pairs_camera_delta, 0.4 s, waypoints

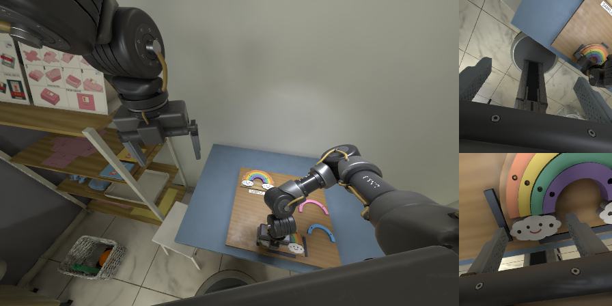R 170 378 656, 0 69 72, 98 14 -14, 78. L -133 8 344, 0 69 73, 99 -12 11, 110. Base. Camera 1604, 0 -69 -73

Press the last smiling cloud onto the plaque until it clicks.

R: position x=-5 y=-45 z=-40 rotation rx=+0.1 ry=-0.6 rz=-0.2 | L: position x=+0 y=+1 z=+0 | base forward=+0 left=+0 turn_left=-0.1
